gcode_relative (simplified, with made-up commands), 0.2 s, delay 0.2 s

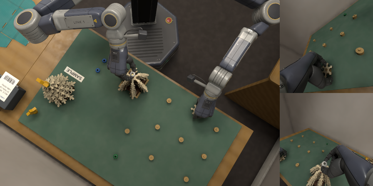R 462 -97 240, 21 36 -91, 91 -42 4, 8, tips 16 30 125, 15 61 125, 7 44 69, -10 41 61, -22 40 55. L 606 181 28, 4 -2 -100, -93 36 -4, 25, tips 15 -19 124, 15 -74 126, 6 -44 74, -10 -40 66, -21 -39 60. Base. Camera 651 -78 1173, -12 1 -99, 7 100 0

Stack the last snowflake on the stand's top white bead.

T1 G91 G1 X0.3 Y0.3 Z-2.2 A0.0 B0.0 C0.0 S0.0
T2 G91 G1 X0.0 Y0.0 Z0.0 A0.0 B0.0 C0.0 S24.9
